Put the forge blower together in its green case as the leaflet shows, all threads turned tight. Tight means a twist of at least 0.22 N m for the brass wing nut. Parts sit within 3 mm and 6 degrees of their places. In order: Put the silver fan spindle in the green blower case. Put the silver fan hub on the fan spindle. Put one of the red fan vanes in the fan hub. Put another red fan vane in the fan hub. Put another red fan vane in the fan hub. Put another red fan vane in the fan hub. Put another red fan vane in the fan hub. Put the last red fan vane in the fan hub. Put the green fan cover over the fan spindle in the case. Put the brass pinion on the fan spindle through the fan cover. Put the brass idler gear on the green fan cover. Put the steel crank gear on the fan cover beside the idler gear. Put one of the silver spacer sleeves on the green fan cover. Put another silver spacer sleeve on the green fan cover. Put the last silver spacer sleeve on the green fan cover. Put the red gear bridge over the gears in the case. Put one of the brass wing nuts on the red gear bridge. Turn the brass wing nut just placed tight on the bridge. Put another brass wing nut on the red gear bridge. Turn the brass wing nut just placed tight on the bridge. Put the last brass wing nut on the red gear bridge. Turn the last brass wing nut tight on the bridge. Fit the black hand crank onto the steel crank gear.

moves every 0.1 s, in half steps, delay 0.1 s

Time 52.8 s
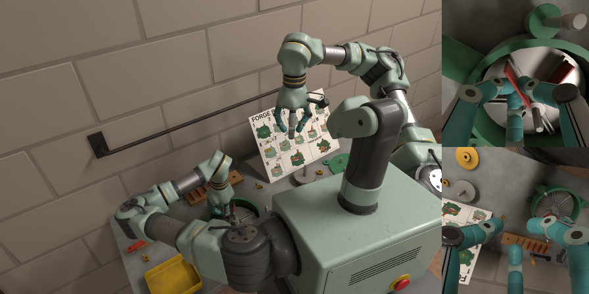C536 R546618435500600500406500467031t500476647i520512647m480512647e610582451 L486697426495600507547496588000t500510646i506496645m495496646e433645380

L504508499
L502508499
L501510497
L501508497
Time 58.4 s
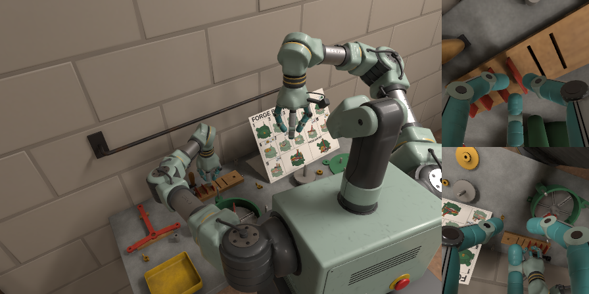C536 R546618435500600500406500467031t500476647i520512647m480512647e610582451 L472700473496600506585500552018t500518646i515491646m485491647e451636403

L497524497e511522503
L499538496m497499500e514528504
L499538496e514530504
L501528497e511522503
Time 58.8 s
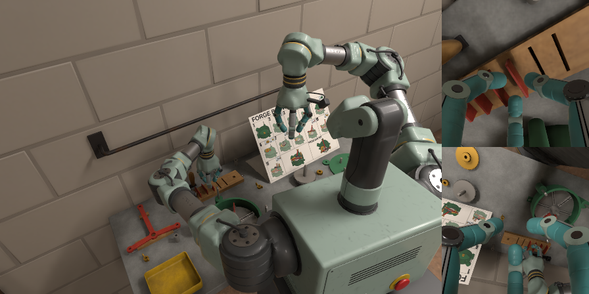C536 R546619435500600500406500467031t500476647i520512647m480512647e610582451 L472703473496600506585500552025t500520646i518490646m482490647e452639403

L501514497
hold
hold
hold
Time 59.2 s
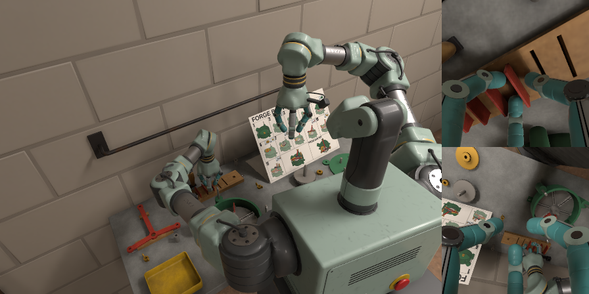C536 R546619435500600500406500467031t500476647i520512647m480512647e610582451 L472707473496600505585500552026t500521646i518489647m482490647e453641403

Lt500496500i497502500m504502500
Li496502500
Lt500496500i496502500m505502500
Lt500496500i496503500m505503500
Lt500496500i496503500m505503500
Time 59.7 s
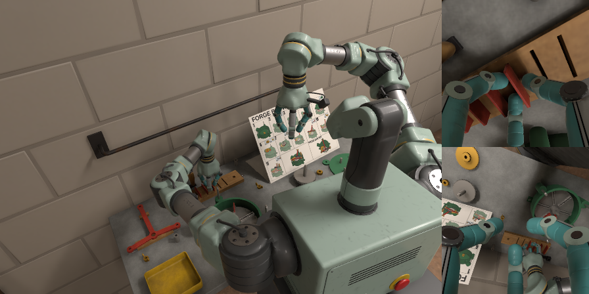C536 R546618435500600500406500467031t500476647i520512647m480512647e610582451 L472707473496600506585500552018t500517646i515491647m485492647e453642403

Lt500496500i496503500m505503500
Lt500496500i495502500m505503500
Lt500496500i495502500m505503500
Lt500501500i495503500m501501499
